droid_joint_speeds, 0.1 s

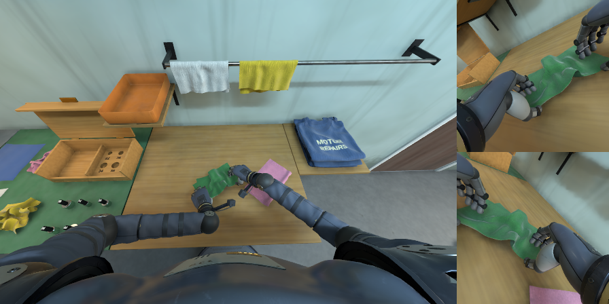R joints 11 26 -46 90 28 -29 7, 467 -50 820, 10 23 -97, 81 55 22, 36, tips 15 23 124, 21 74 125, 4 73 125, -13 74 122, -28 76 109. L joints 27 26 -93 102 -22 -92 120, 379 88 820, 25 -2 -97, -87 -44 -22, 36, tips 15 -23 124, 21 -74 125, 4 -74 125, -12 -75 122, -28 -76 109. Torso joints 852. Base. Head -3 54. Camera 122 -3 1553, 58 -3 -81, -5 -100 0

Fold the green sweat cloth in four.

[0.01, -0.06, 0.07, 0.01, -0.07, -0.19, 0.09, 0.58, 0.000, 0.000, 0.000, 0.000, 0.000, 0.000, 0.000, 0.000, 0.000, 0.000, 0.000, 0.000, 0.000, 0.000, 0.000, 0.03, 0.03, 0.09, 0.06, 0.21, 0.06, -0.09, 0.55, 0.000, 0.000, 0.000, 0.000, 0.000, 0.000, 0.000, 0.000, 0.000, 0.000, 0.000, 0.000, 0.000, 0.000, 0.000, 0.000, 0.000, 0.000, 0.00, 0.00, 0.00]
